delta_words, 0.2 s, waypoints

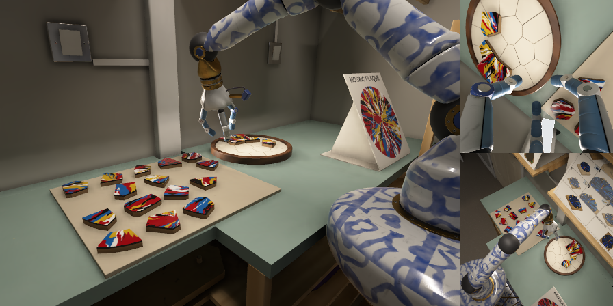R -17 202 802, 20 94 29, -68 34 -65, 55, tips 0 -35 147, 31 18 146, -30 18 146. Base. Camera 294, 0 32 95, 100 -1 0

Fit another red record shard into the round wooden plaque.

R left 11 near 60 tipnear 2 cw 17 tipleft 8 open 2t500499500i501501500m499501500 B500500500
